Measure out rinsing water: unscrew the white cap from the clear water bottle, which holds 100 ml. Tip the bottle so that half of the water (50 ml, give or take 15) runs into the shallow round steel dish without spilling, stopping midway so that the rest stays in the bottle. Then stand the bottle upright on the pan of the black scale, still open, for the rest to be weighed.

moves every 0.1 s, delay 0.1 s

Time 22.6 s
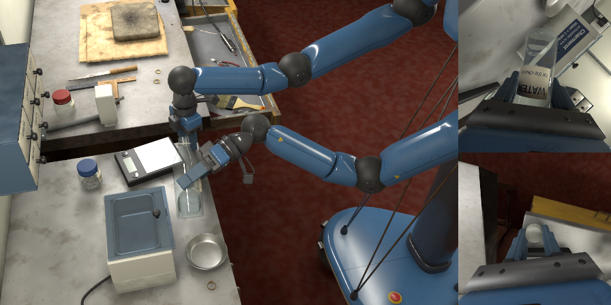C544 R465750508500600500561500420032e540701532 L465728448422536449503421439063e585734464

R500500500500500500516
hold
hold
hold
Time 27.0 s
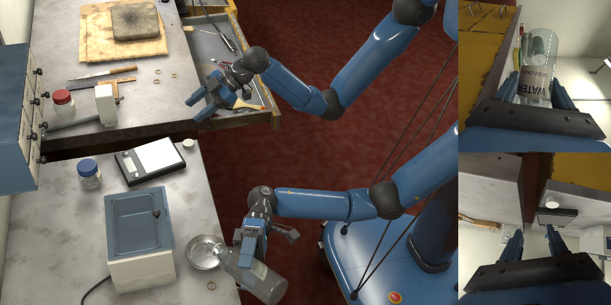C544 R468727519424562480544527414048e572742545 L504733388480493402490401509063e595742450

hold
hold
hold
hold
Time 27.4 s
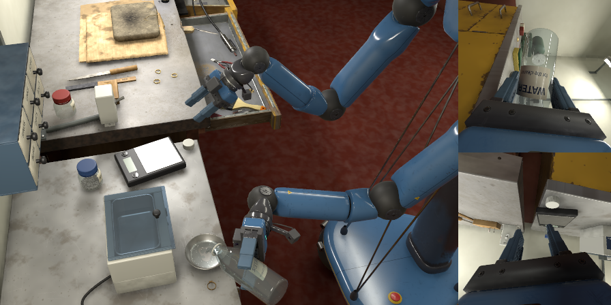C544 R468727519424562480544527414048e572742545 L504733388480493402490401509063e595742450

hold
hold
hold
hold
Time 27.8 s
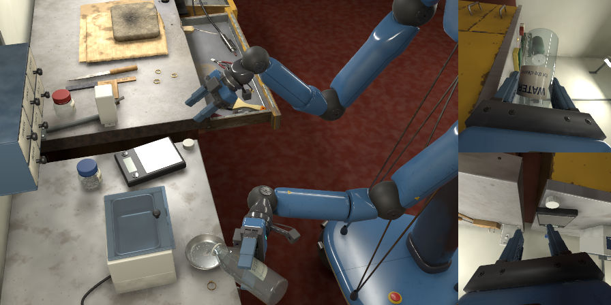C544 R468727519424562480544527414048e572742545 L504733388480493402490401509063e595742450

hold
hold
hold
hold
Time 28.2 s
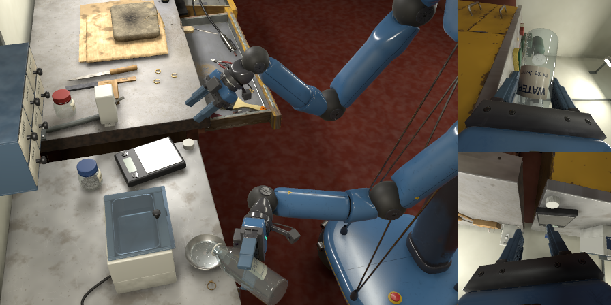C544 R468727519424562480544527414048e572742545 L504733388480493402490401509063e595742450

hold
hold
hold
hold
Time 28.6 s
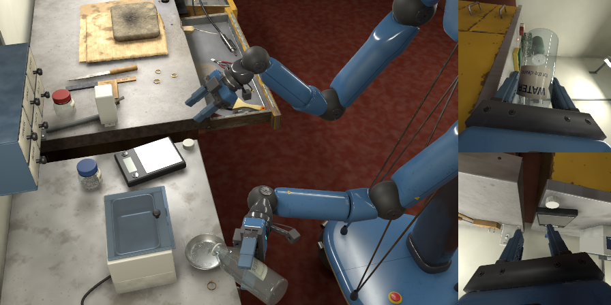C544 R468727519424562480544527414048e572742545 L504733388480493402490401509063e595742450

hold
hold
hold
hold
